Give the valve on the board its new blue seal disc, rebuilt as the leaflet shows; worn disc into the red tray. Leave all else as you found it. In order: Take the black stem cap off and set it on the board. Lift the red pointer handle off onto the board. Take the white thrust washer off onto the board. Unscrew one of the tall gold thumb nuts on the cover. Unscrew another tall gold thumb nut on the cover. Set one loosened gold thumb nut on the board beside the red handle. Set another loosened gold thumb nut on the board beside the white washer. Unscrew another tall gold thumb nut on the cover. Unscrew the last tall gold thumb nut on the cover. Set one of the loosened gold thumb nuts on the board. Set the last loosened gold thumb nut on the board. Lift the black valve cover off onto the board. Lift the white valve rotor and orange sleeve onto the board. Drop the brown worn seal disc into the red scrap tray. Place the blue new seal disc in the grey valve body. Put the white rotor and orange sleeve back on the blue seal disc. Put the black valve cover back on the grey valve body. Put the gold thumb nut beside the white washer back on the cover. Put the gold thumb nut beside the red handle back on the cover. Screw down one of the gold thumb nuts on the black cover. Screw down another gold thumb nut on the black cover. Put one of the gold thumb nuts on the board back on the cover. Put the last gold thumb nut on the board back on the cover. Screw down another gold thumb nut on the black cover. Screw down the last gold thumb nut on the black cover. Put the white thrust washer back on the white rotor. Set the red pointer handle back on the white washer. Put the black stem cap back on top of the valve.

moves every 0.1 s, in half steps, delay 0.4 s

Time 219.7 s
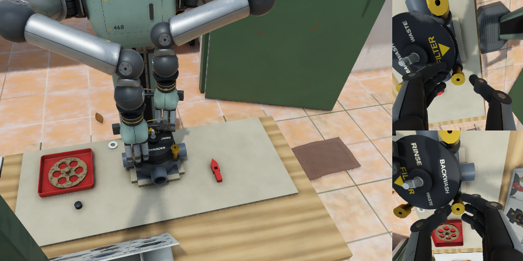C547 R464691408500600500520500402022t500480645i523515646m500520646r477514645e398597433 L485691445500600501505499600044t500532645i523470647m500470647r477470647e548594473

L500500503
hold
Rr500501501
Rt500504499m500495499 L500498503
Rt500503499i500501500
Rm500496499r500501500 Lt500498500i500501500m500502500r500502500
Rt500501500i500501500m500498500r500500499 L500496503t500495500i500505500m500506500r500505500
Rt500499500i500499500m500500499 L500494503t500491500i500508500m500509500r500509500
Ri500501500m500501500 L500494503t500489500i500511500r500511500
Rt500499500r500501501 L500496503t500494500i500505500m500506500r500506500
Rt500499500i500502500m500501500r500502501 L500496503t500494500i500505500m500505500r500505500
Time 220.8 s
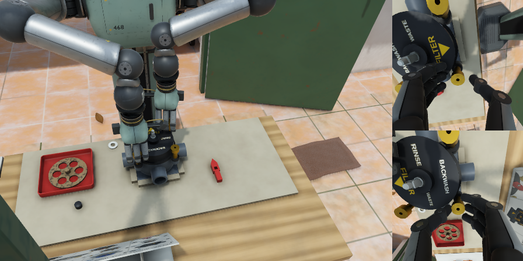C547 R464691408500600501520501402023t500480645i523515646m500521647r477515646e398597432 L485691445500600501506499600041t500531645i523471647m500472647r477471647e548594473

R499498502500496500500t500497500i500503500m500503500r500504501 Lt500496499i500502499m500503499r500502499
R499498502500476500500t500493499i500508500m500506500r500508500 Lt500490497i500505499m500506498r500505499
R499498502500448500500i500509500m500506500r500509500 L500498503500504500500t500484493i500508497m500509496r500508497
R500498503498418499500m500504500e509482508 L500498503500524500500i500507498m500510497e496490502
R500498503498396499500t500498500i500504501m500501500r500505501 L499498502500552500500t500487495m500511497
